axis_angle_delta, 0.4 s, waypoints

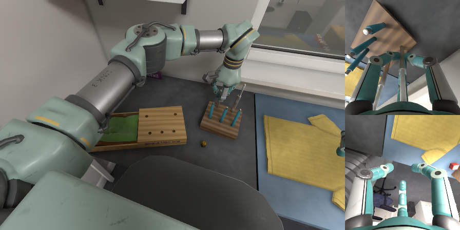R 347 -309 250, 0 0 -100, -17 -99 0, 44, tips 0 -30 147, 26 15 147, -26 15 147. L 587 -13 107, 0 1 -100, 36 93 1, 7, tips 0 11 145, 11 -6 146, -10 -5 146. Base. Head 19 52. Camera 97 23 559, 58 21 -79, 33 -94 0

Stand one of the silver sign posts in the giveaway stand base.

right position: 0.0 0.0 0.0; gripper: 4.4; thumb: 0.0 0.0 0.0; index: 0.0 0.0 0.0; middle: 0.0 0.0 0.0
left position: 0.0 0.1 3.9; gripper: 0.0; thumb: 0.0 -1.0 -0.5; index: -1.4 0.7 -0.9; middle: 1.5 0.8 -1.0
base: 0.0 0.0 0.0
